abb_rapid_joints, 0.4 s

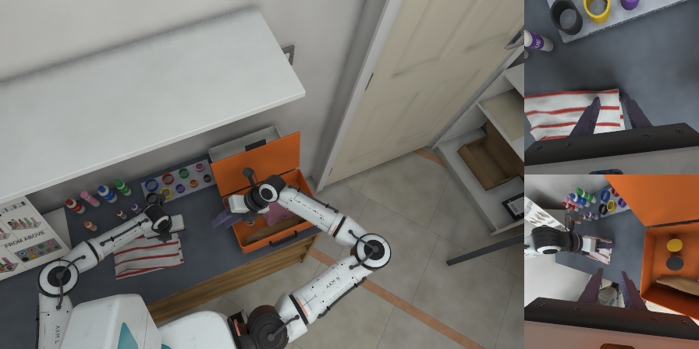R joints 108 83 -108 117 123 -63 35, 391 -232 205, 10 63 -77, -13 -76 -64, 40. L joints 93 -7 -122 67 106 -64 60, 473 -47 13, 1 4 -100, -16 -99 -4, 54. Torso joints 356. Base. Camera 57 -235 1281, 37 -16 -91, -40 -92 -1
T_ROB_R: MoveAbsJ [107.7,83.0,-108.4,117.2,123.5,-62.9,34.8], vmax, fine, tool0;
T_ROB_R: g_MoveTo 40.0;
T_ROB_L: MoveAbsJ [93.0,-7.1,-121.6,66.5,105.6,-64.2,60.2], vmax, fine, tool0;
T_ROB_L: g_MoveTo 53.8;
Set_torso [355.8];
Set_base [0.0,0.0,0.0];

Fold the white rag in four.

T_ROB_R: MoveAbsJ [107.7,82.9,-108.4,117.1,123.5,-62.9,34.8], vmax, fine, tool0;
T_ROB_L: MoveAbsJ [92.7,-7.0,-121.8,66.1,105.5,-64.9,59.7], vmax, fine, tool0;
T_ROB_L: g_MoveTo 42.1;
Set_base [0.1,0.0,0.0];
